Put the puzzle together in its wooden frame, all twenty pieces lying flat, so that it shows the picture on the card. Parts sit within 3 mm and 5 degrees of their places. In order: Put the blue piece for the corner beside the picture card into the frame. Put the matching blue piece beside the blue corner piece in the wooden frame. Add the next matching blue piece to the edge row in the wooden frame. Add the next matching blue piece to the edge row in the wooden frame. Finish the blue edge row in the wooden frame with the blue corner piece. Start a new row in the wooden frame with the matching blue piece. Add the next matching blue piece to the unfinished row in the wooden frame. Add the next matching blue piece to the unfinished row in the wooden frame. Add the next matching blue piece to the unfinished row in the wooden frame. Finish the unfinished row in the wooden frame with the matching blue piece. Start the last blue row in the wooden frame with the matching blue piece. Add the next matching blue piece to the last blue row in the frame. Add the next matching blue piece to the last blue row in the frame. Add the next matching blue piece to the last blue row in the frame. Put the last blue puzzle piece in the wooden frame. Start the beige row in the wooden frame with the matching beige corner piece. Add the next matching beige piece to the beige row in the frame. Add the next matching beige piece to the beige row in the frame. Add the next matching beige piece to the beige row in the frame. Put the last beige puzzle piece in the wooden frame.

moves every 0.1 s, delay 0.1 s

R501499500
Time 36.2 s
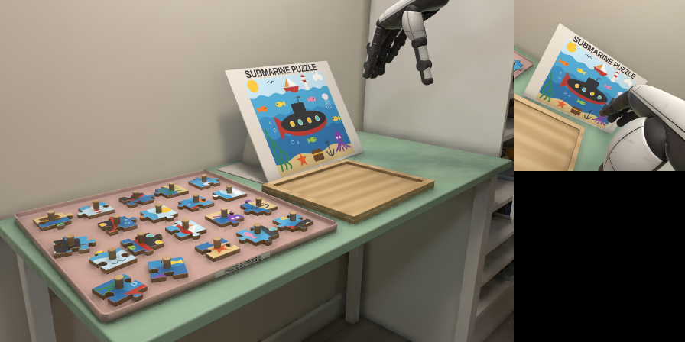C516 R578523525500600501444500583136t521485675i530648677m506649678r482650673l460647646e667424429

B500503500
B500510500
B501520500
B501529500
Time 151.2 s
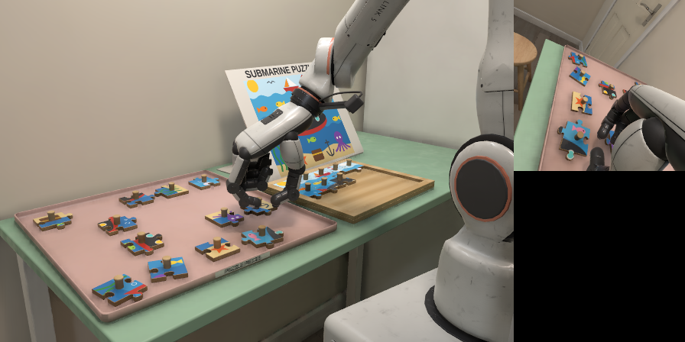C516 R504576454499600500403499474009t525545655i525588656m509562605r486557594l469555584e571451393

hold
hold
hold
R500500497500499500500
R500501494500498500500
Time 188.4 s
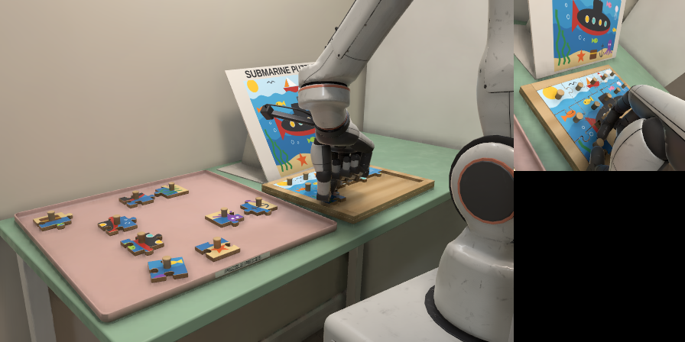C516 R538584490501600505542495590004t525548654i526583656m509564589r485561579l469559572e570451391

R499489499t500499500i500503500m500499506r500498505l501498505
R492483497499498500500t499500500i499502500m500499508l500498505
R482481494499497500500t499499500i499502500m499500508r500497509l501498508
R469483490499496500500i499502500m499500508r500499506
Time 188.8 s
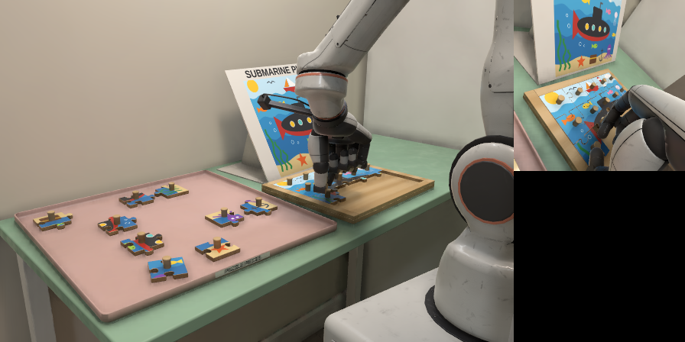C516 R535578489501600504541496591008t525546654i525587657m509562596r486559584l469557577e572451388

R456488487499495500500m500499507r500501505l500500504
R448494485499493500500m500499505r500500503l500500502
R445499484499493500500m500500503r500500503l501500502
R446500484498493500500r500499502
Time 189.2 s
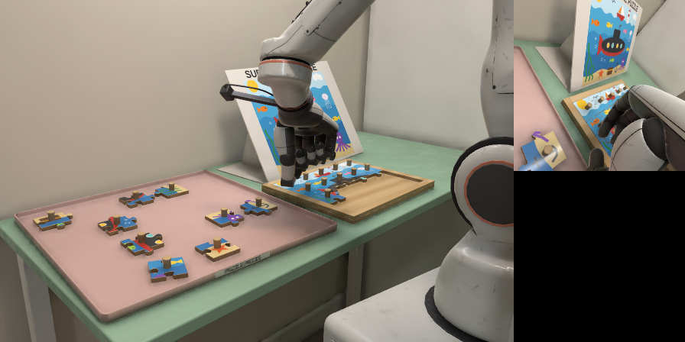C516 R513574482502600504533495594010t525545654i525589657m509561604r486558592l469556583e568451389

R445500484498492501500r500499502l501499502
R446501484498493501500m500500501
R445501483498493501500
R444500483498492501500
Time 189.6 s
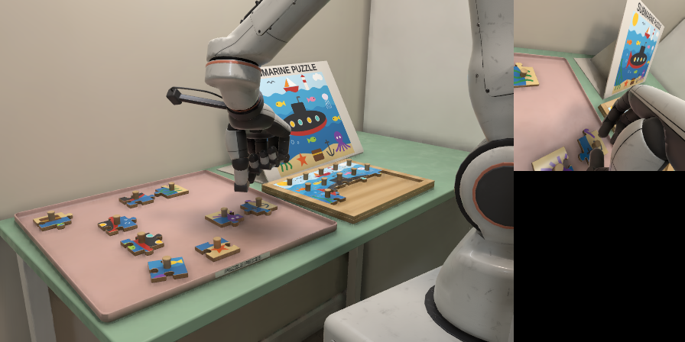C516 R489574475502600503522497597010t525545654i525589657m509561605r486557594l470555584e557453394

R446500484499493502500
R446500484499493502500
R446500484499492501500
R445500484499492501500
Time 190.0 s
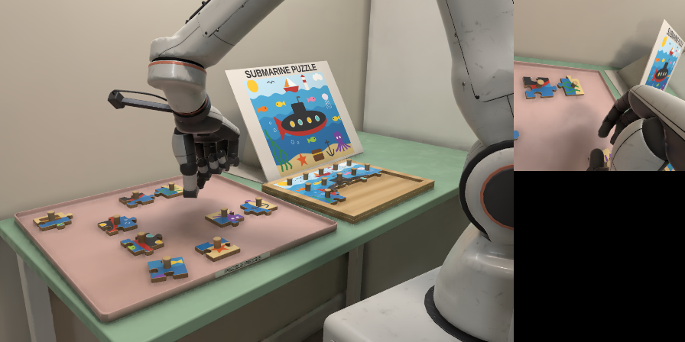C516 R468574469502600502513498599010t525545654i525589657m509561605r486557594l470555585e549456396

R446500484498493502500
R449502485498493502500
R453505486499494502500
R462510488500495502500
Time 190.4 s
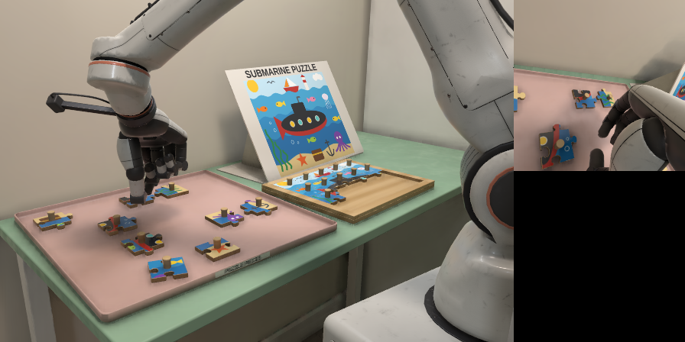C516 R444575462501600500503499600010t525545654i525589657m509561605r486557594l470555585e535461397

R474513493500496501500
R486512496
R496509499
R501505500
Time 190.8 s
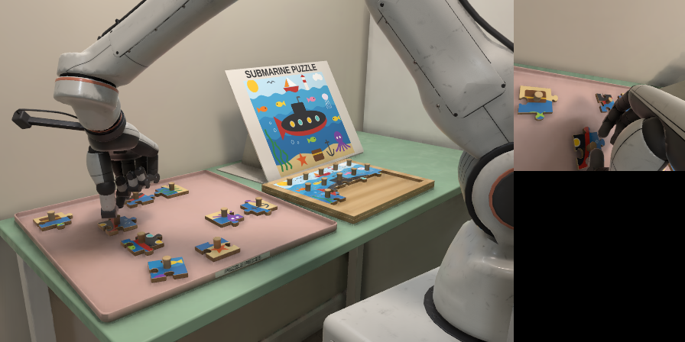C516 R434581459501600500499500600010t525545654i525589657m509561605r486557594l470555585e526467398

hold
hold
hold
R501500501500500501500
R501502501
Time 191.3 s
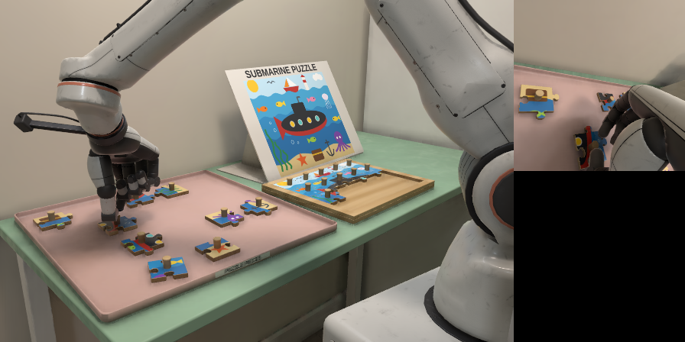C516 R434581459501600500499500600010t525545654i525589657m509561605r486557594l470555585e526467398

R501503501
R501504501499500501500
R501504501
R501504501
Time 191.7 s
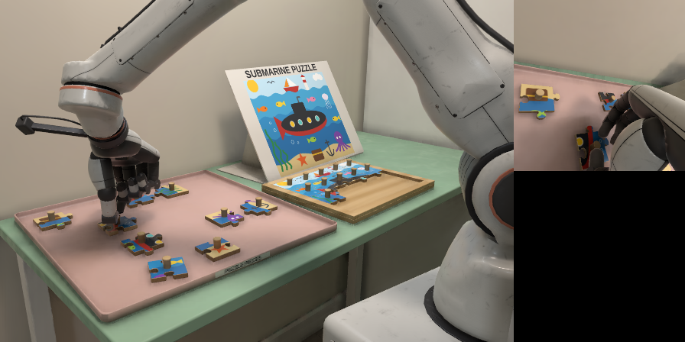C516 R434583459500600500499500600010t525545654i525589657m509561605r486557594l470555585e525467398

R501504500
R501503500
R501503500
R501502500
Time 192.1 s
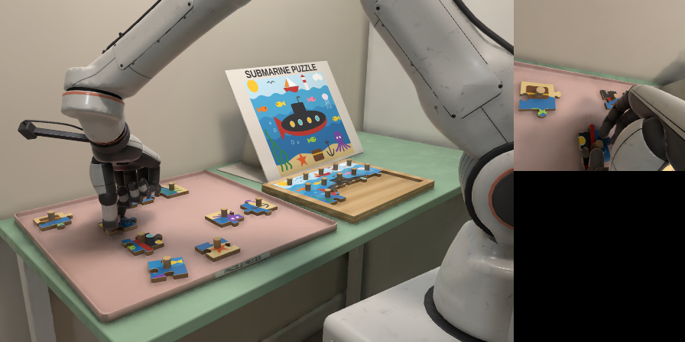C516 R434585459499600499499501600010t525545654i525589657m509561605r486557594l470555585e525468399

R502502499
R502502499
R501499500
hold
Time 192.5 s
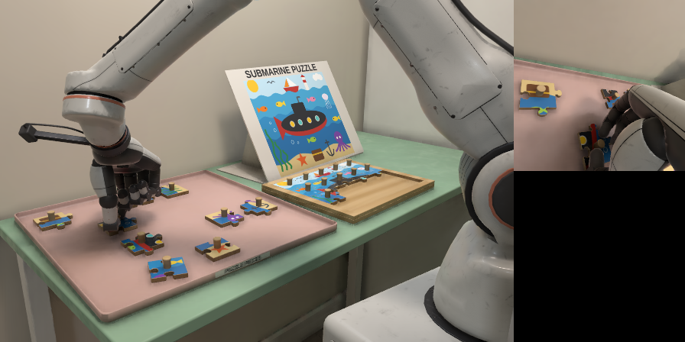C516 R434586459499600500498500600009t525545654i525589656m509561605r486557594l470555585e524468399

hold
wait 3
R501499499
R502498498501500500500
R502497498501500499500t500502500i501497500
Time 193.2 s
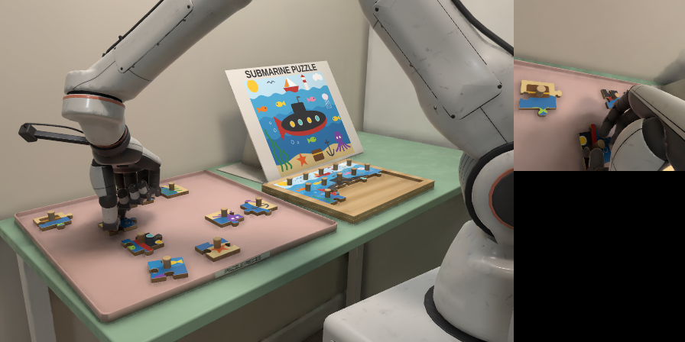C516 R434586459499600500499500600009t525545654i525589657m509561605r486557594l470555585e524468399

R502498498t500504500i501495500
Rt500504500i501495500
Rt500503500i500495500
Rt500502500i500495500
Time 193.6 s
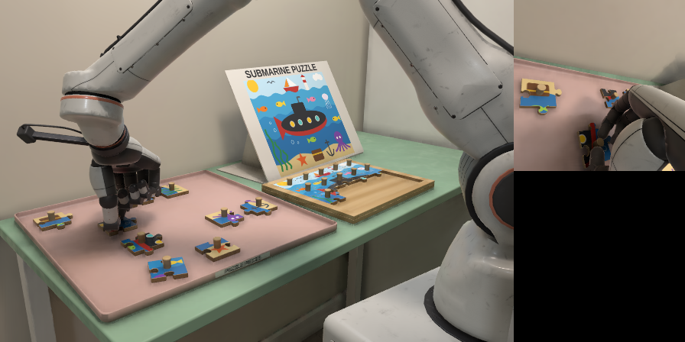C516 R434586459500600500499500600004t525548654i526585657m509561605r486557594l470555585e524468398

Rt499502500i500495500
Rt500498500i500499499
R501499500t500501499i500498498m500500499r500500499l500500499
Rt501504498i501496497m500500496r500500496l500501497
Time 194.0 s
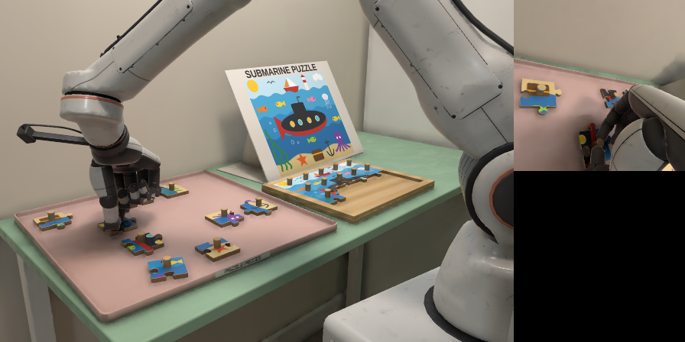C516 R434586459500600500499500600001t524549655i526581657m509561605r486557594l470555585e524468398

Rt501506498i501495498m500500495l501501496
R501498500m500500495r500500496l501501496
R501494500i501495498m500500495r500500496l501501496
R502488500t501505498m500500496r500501496
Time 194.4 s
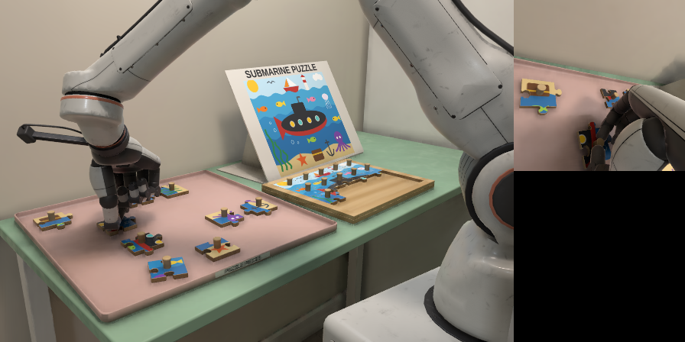C516 R434586459500600500499500600000t525550654i526580656m509561600r486557589l470556580e524468398

R507480502500502500500m500500496r500501496l500501497
R514474504500505500500m500500496r500501496l500501497
R528475509500510500500t500505498m500500496r500501496l500501497
R541480514500516500500m500501496r500501496l500501497
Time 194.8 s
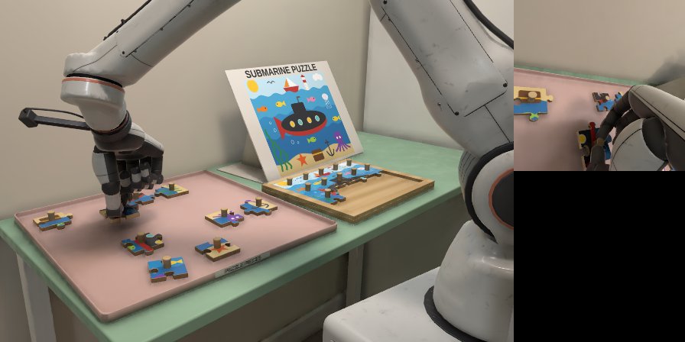C516 R438577460500600501504499600000t525550654i526580656m509562593r486558583l469558575e531464397

R550488517500520499500
R555495519500521498500m500502498r499502498l500501498
R557499519500522498500
R557500520500523499500
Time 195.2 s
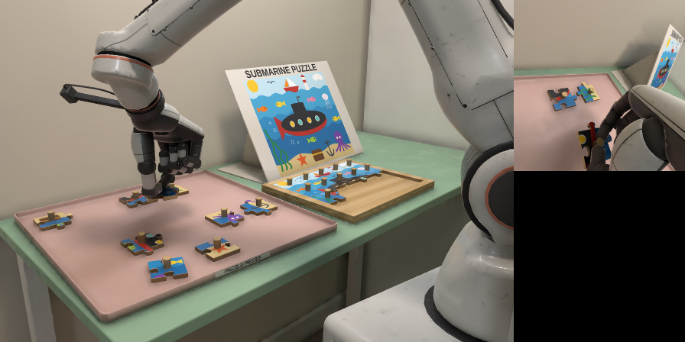C516 R457573467500600501529500596000t524550654i526580656m509563590r486559580l469559573e537461398

R556500519501522498500
R556499519501522498500
R557500520501523498500
R557500520501522498500
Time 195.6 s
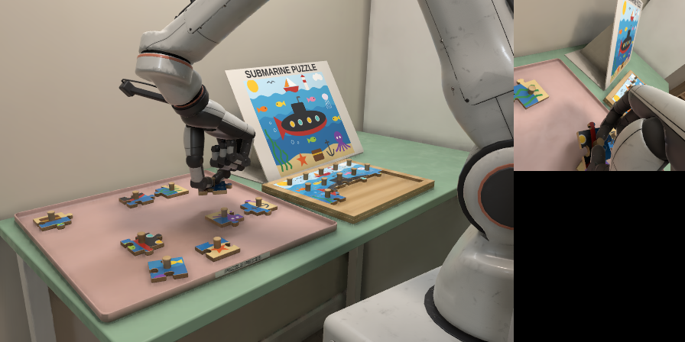C516 R481573475500600501559499581000t524550654i526580656m509564589r485560580l469560572e544458400

R556500519500522498500
R557499519500522498500
R556499520501522498500
R557500520501522498500
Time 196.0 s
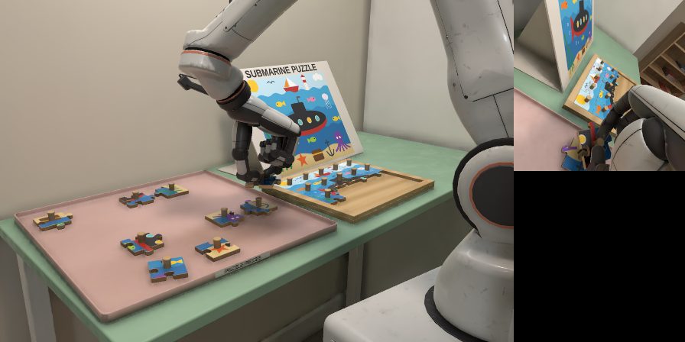C516 R505573484501600501582499557000t524550654i526580656m509564589r485560580l469560572e550457403

R558501520501523498500
R556501519501522498500
R553503518501521498500
R549506517501520498500
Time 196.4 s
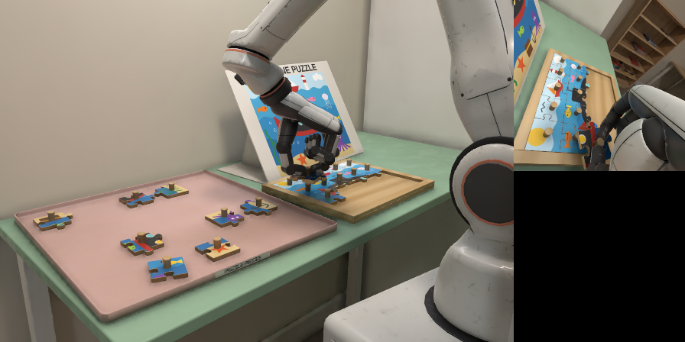C516 R530573492502600501596498528000t524550654i526580656m509564589r485560580l469560572e554457408

R538512513501515498500
R527517509501510498500
R514516505501505498500
R505511501
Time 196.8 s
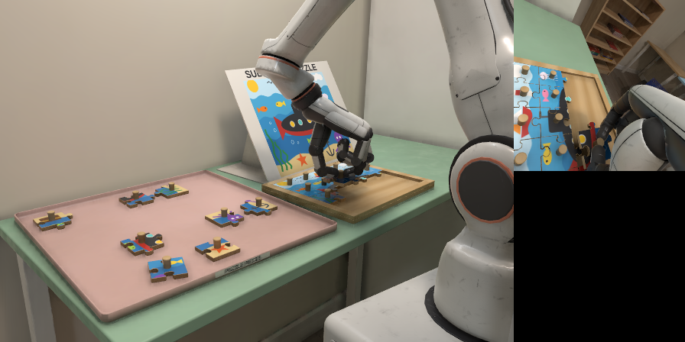C516 R547579498503600501600497504000t524550654i526580656m509564589r485560580l469560572e556460417

R500505500
Rt501505498i500495499r500501499
hold
R501499499
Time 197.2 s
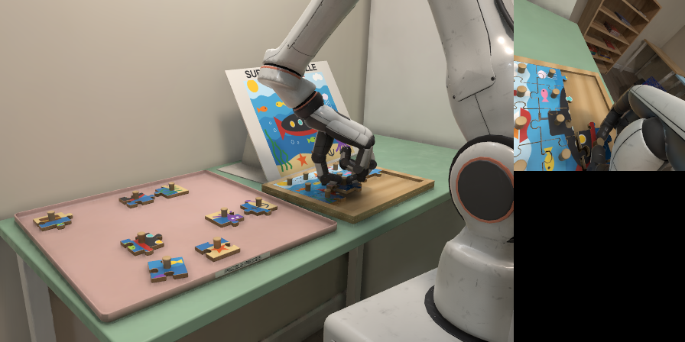C516 R548581499504600502600496503000t525550654i526580656m509564589r485561580l469560572e555460417

hold
hold
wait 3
R500501498500500499500
R501502498499498497500
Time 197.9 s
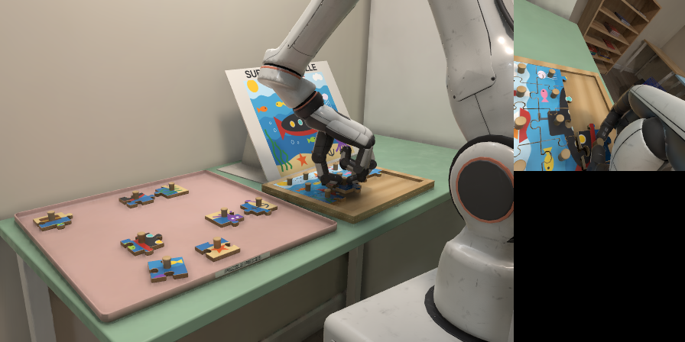C516 R548581499504600502600496503000t525551654i526580657m509564589r486561579l469560572e555460417

R501503498499497497500
R501503499499498498500
R501503499
R500504500
